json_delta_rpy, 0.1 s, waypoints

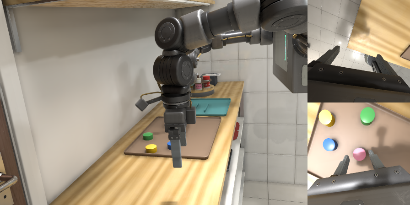R 563 21 60, 29 17 -94, 50 -87 0, 59. L 480 541 181, 0 0 -100, 0 -100 0, 110. Base. Camera 382 1220 504, 21 -94 -27, -98 -19 -10

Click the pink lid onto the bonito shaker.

{"right": {"position": {"x": 1.3, "y": 1.7, "z": -6.1}, "rotation": {"roll": 0.2, "pitch": 0.0, "yaw": -0.2}}, "left": {"position": {"x": 0.0, "y": -0.6, "z": 0.4}}}
